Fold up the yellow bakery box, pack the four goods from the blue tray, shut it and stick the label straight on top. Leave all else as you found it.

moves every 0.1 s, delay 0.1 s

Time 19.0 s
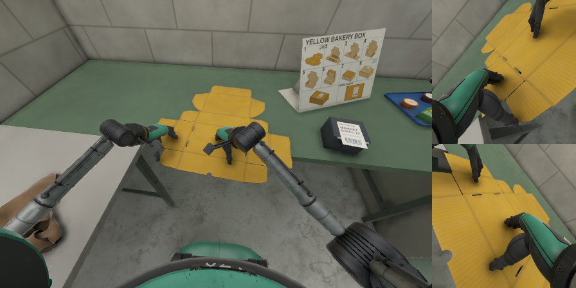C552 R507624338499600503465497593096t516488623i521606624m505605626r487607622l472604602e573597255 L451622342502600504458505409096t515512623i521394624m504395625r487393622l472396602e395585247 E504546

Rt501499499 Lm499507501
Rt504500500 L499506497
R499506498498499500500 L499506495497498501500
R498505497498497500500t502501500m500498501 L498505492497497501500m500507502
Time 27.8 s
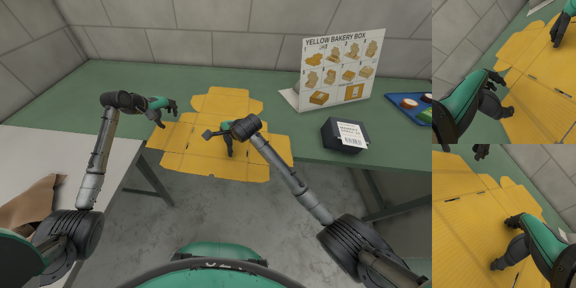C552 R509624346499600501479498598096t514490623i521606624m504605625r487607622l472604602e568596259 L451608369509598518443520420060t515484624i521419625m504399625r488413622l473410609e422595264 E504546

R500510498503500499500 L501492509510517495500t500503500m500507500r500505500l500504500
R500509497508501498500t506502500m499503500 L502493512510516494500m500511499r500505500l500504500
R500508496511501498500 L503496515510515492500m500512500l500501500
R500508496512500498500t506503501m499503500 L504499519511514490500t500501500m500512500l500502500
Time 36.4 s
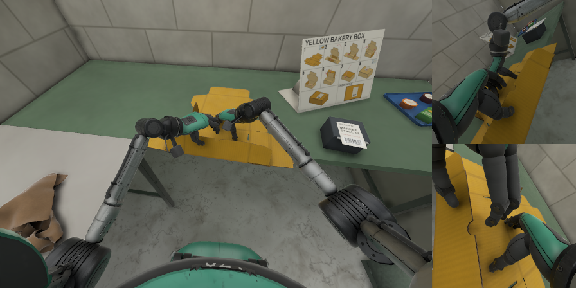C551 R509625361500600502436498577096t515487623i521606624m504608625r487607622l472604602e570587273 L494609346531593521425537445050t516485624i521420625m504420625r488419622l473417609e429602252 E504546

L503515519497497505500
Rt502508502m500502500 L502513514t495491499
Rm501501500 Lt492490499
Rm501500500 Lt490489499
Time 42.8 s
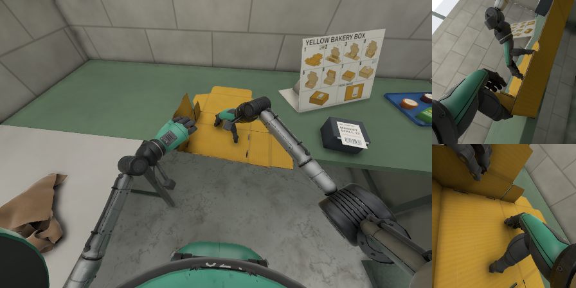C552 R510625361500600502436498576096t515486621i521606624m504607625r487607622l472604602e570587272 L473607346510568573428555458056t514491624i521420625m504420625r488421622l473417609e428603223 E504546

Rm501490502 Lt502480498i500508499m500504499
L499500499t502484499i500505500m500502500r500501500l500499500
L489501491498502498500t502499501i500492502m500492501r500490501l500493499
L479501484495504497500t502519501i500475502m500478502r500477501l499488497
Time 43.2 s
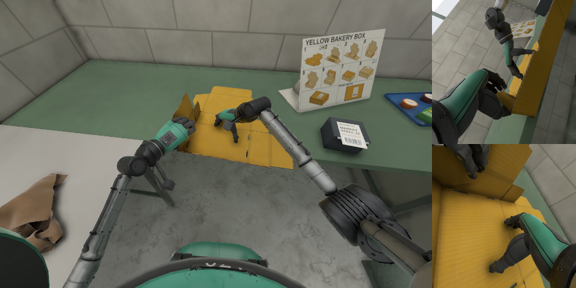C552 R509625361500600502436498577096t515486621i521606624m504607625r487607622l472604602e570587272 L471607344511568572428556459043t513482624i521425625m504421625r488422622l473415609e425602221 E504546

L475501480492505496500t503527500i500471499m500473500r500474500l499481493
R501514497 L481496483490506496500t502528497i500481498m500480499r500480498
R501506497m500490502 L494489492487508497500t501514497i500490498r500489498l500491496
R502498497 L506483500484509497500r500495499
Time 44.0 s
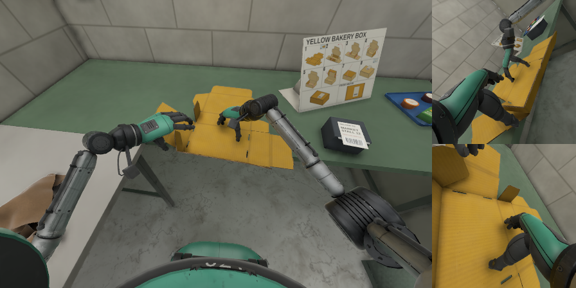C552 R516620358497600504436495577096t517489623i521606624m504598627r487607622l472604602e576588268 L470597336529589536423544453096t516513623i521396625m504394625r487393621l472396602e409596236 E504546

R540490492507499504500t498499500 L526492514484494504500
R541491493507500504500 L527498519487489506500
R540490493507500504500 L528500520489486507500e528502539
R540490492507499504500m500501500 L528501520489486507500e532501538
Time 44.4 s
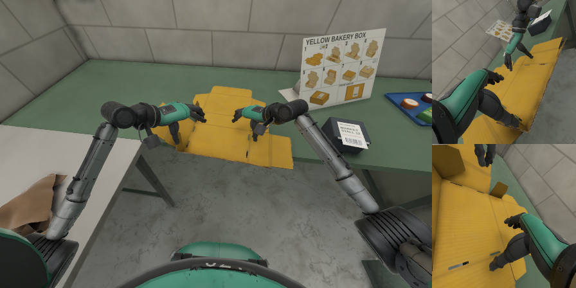C552 R532616356491598515436483575096t515488623i521606624m504606625r487607622l472604602e588589258 L481596342518596520428527436096t516513623i521396625m504394625r487393621l472396602e416596255 E504546

R540490492507499503500 L528503519489486507500
R540491493507500503500 L526509518489486507500
R537491493507500504500 L521525514491488506500
R531492494505500503500 L515539509493490505500
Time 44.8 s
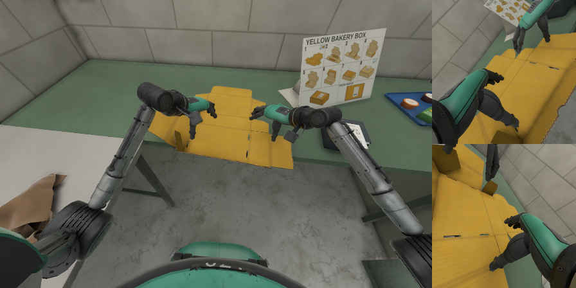C552 R548612353486596525437472572096t515488623i521606624m504606625r487607622l472604602e599586247 L490601349505600507441509420096t516513623i521396625m504394625r487393621l472396602e428595267 E504546

R518495496503500502500 L509545503495493504500
L505540500497496502500
L502524500499498501500
L500509500
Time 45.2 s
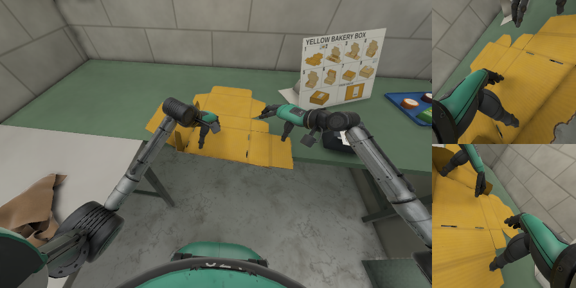C552 R553610352484595528437469571096t515488623i521606624m504606625r487607622l472604602e602585245 L493616350501600501447502416096t516513623i521396625m504394625r487393621l472396602e432597265 E504546

hold
hold
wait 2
L500499499
L500498498
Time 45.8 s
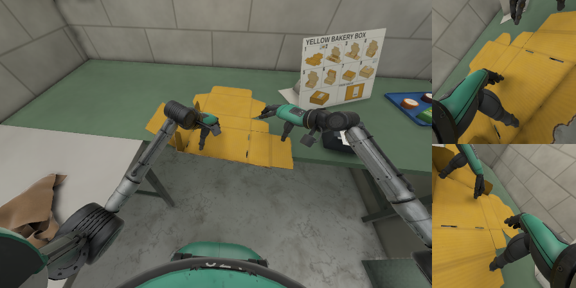C552 R552610352484595528437469571096t515488623i521606624m504606625r487607622l472604602e601585245 L493616350501600502447502415096t516513623i521396625m504394625r487393621l472396602e432597265 E504546

R500500500
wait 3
Ri499500500m500496500
Ri497500500m500479496r500484501l500495502
Ri496500500m500452481r500456492l502471507
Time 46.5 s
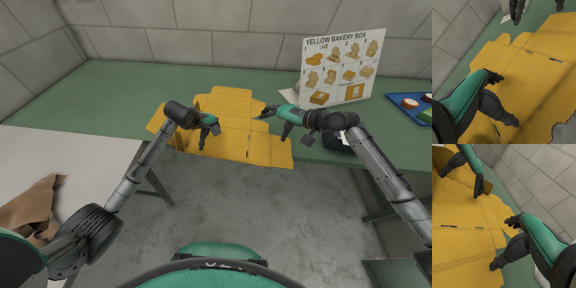C552 R552610352484595528437469571096t515488623i521606624m504604625r487606622l472604602e601585245 L493616350501600502447502415096t516513623i521396625m504394625r487393621l472396602e431597265 E504546

Ri495500500m501445458r502438465l506442491
Rm502462455r503452448l507442463
Rr502478457l505467455
Rl501493467
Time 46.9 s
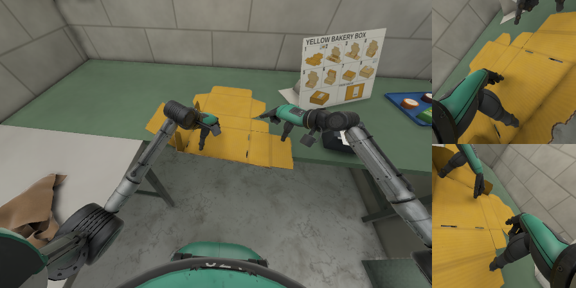C552 R552610352484595528437469571072t515488623i515605624m506545581r490540580l479540582e601585245 L493616350501600502447502415096t516513623i521396625m504394625r487393621l472396602e431597265 E504546

Rm500499496r500500495l500500489
Rm500500498r500500498l501500498
Rr500500498l501500498
hold
Rl500500498
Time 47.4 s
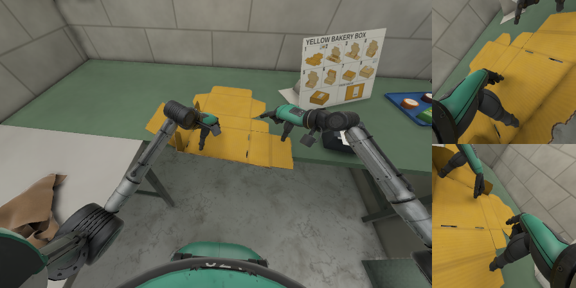C552 R552610352484595528437469571071t515488623i515605624m506544574r490539568l479539561e601585245 L493616350501600502447502416096t516513623i521396625m504394625r487393621l472396602e431597265 E504546

R502500501502499500500t500505501i500489502r500501499l500500499 L499504502500501500500
R506500502505499502500t500510502i500483502r500501499 L498511504500503500500
R510500504507500504500t500511501i500484501 L497516505500503500500
R511500505508500504500t500512500i500489500 L499514503500502500500
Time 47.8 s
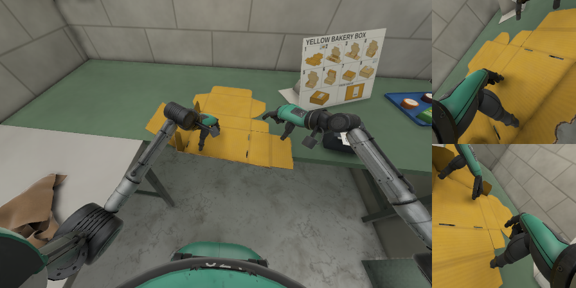C552 R554610353482593533438463569054t515497625i515590626m506544574r490540566l479539560e602586243 L493620351501600502444502417096t516513623i521396625m504394625r487393621l472396602e431597265 E504546

R509500506508500504500t500510500i500491500e502500495 L500512501
R508500507507500504500t500510500i500495500e500501497 L500511499
R506499509506500503500t500509500i500496500 L499512498499499500500
R504500511505500502500t500510500i500490499m500500499r500500499l500500499 L499512497498498501500t500499501
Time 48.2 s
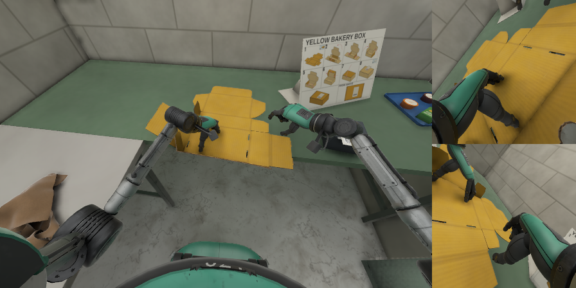C552 R558610357477588542440453564038t515509625i515582626m506544574r490540566l479539560e601587242 L493622352502600503444504417096t515513623i521396625m503394625r487393621l472396602e431597265 E504546

R501500513504500502500t500499500i500498500m501500500 L499511495498496501500m501499501
R500499513504500502500t500501500i500501500 L499511494498495500500
R500498512503500502500m500500501 L499510494501497500500
R499498511503500502500l500500501 L498509494505498499500
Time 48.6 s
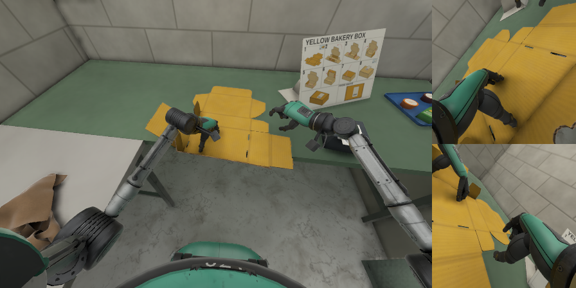C552 R558610361474584547441447561034t515512625i515580625m507544574r490540566l479539559e599588244 L493622351502600504448504415096t511511623i521396625m505392625r487393621l472396602e431598263 E504546

R499498511503500502500r500500501 L498508493509499499500t506501500
R499498511503500502500 L498508493511500498500t507501500
R499499511503500501500 L498507494512500498500t508502500m499503501
R499498511503501501500 L499507494512500497500t509503499m499504501
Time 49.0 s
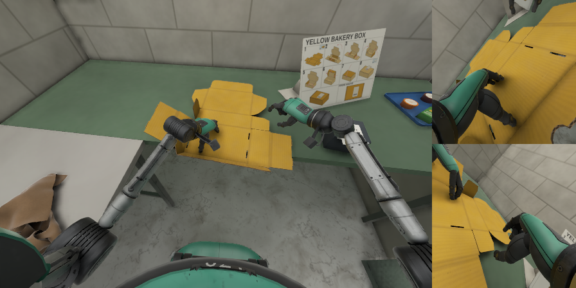C552 R557609366471581550442443559034t515513625i515580625m506544575r490540566l478539560e596589248 L492621350503598519448518416096t511510623i521396625m504391625r487393621l472396602e428600256 E504546

R499499512503501502500 L499507495512499497500t510504499m499505501
R499501512503500502500 L499507495512499497500m500505501
R498507510503500501500 L499507496509499498500t510503499m500506501
R496516509502500501500 L499507498505500499500t510502499
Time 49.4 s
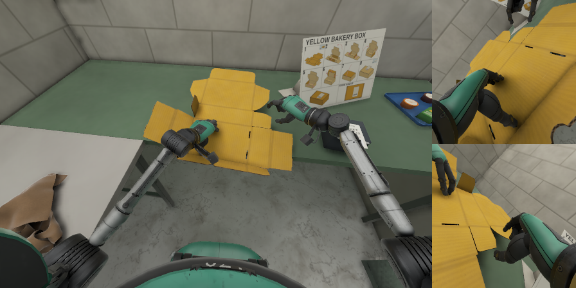C552 R556609371470578554444440556034t515513625i515580625m506544575r490540566l478539560e592590251 L492620349506594534449532420096t513512622i521396625m504392625r487393621l472396602e426601248 E504546

R491522507 Lt511502499
R486520505 Lt511500500m500505501
R482515504 Lt509499500
R479509504 Lt506497501
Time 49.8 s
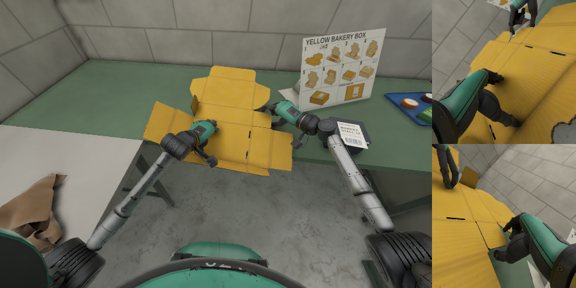C552 R551617373469578555444439556034t515513625i515580625m506544575r490540566l478539560e587593252 L492620349506593536448533421096t517514622i521396625m504394625r487393621l472396602e425601248 E504546

R482504504 L500509500496499499500t504497501
R488501504499500499500 L501510502490499500500t502496501
R492501504t505504500 L501511503486499501500t503495501m501501500
R493501504498500498500t507505500 L501512504484499502500t502494501m501500500
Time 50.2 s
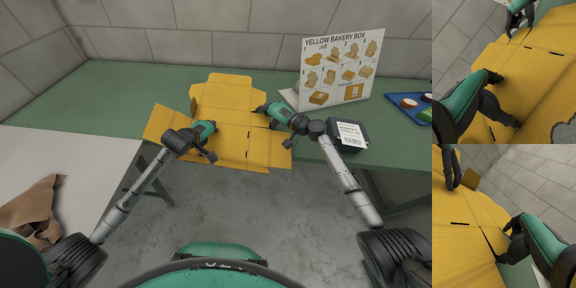C552 R547618374470578554443440556037t510509624i515580625m506544575r490540566l478539560e585593255 L492621349504597525449523417096t515515621i521396625m503397626r487393621l472396602e426601253 E504546

R494501503t508506500 L501512504484499502500t504493502m501499500
R496500502t507506500 L500513503484500501500t502492503m501499501
R495496502499501499500 L500512502487500501500t505492503m501498501
R490486503497501498500 Lt504493502
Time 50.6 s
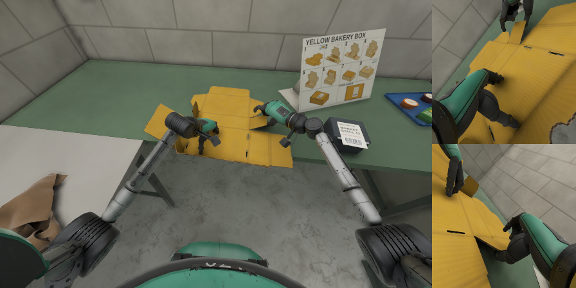C552 R545618375471580553442442557032t517515624i515580625m506544575r490540566l478539560e585592256 L492622350501600504449504414096t515513622i521396625m504396625r487393621l472396602e431598262 E504546

R483480505494499495500 Lt503495501
R477481506491497492500t501501501 Lm501497501
R473486507490496489500t500500501
R471492507489494488500t499501501 Lt501497501m501496500
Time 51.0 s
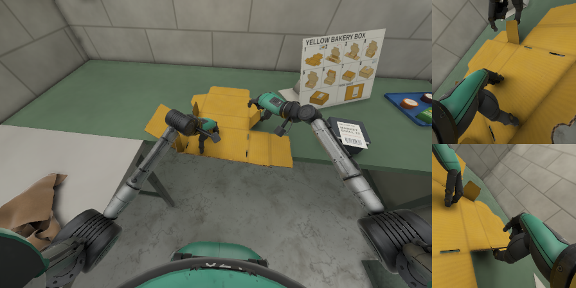C552 R537611377479588543435455561033t518514625i515580625m506544575r490540566l478539560e586587264 L492622350502600505449505414096t517511622i521396625m504396625r487393621l472396602e431598262 E504546

R470498508489494488500t499501500 L500512499t500497501
R470504508489495488500 Lt498497501m501495500
R471509507489497488500t499501499 Lt502498501
R473513507490499488500 Lm501494500
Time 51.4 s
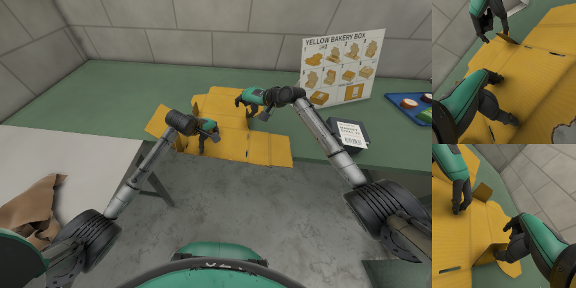C552 R525612379493596528424477561033t516513625i515580625m506544575r490540566l478539560e578581276 L492622350502600504449505414096t516511622i521396625m504396625r487393621l472396602e431598262 E504546

R475517507491500489500 Lt502497501
R478521506492500491500 Lt500497501m501493500
R485518505495500494500 Lt503497501
R493510503498500497500 Lt502497501m500495501
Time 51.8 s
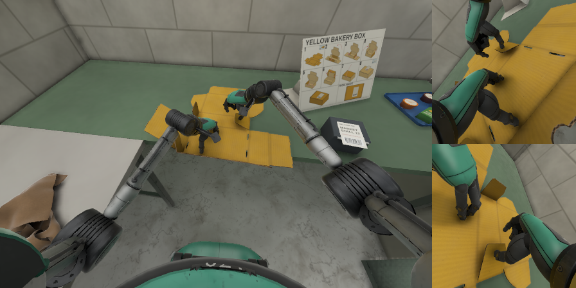C552 R517619380506598517422494563033t515513624i515580625m506544575r490540566l478539560e569576283 L493622350501600504449504414096t516511622i521396625m505392625r487393621l472396602e431598262 E504546

Lt500497501
Lt503497501
Lt502497501m500499500
Lt501497501m500501500
